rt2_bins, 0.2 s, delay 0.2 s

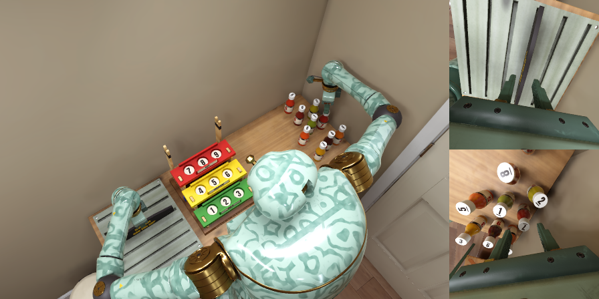R 408 -581 920, -11 -8 -99, 65 -76 -1, 53. L 430 330 873, 0 0 -100, 100 1 0, 35. Base. Camera -114 298 2168, 41 -27 -87, -56 -83 -1

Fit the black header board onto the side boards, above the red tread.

0 128 128 128 128 128 128 132 128 128 109 128 128 128 173 128 128 128
